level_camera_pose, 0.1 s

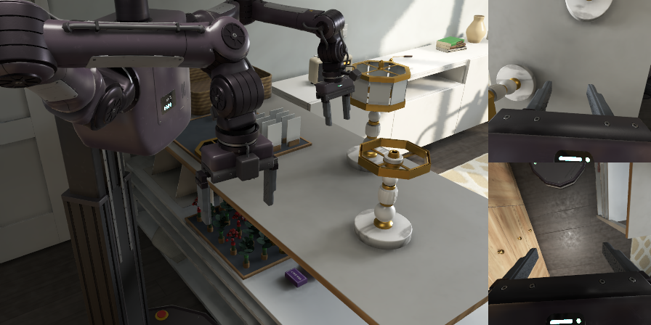R -14 473 708, 0 100 0, 88 0 47, 110. L 281 601 1378, 14 98 -11, -86 7 -51, 59. Base. Camera 1594, 0 48 88, 100 1 0
R497618427500600500588500547110 L570650595514598489414507449059 B500500500

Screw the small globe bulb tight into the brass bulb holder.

L563656608517598487439501421059
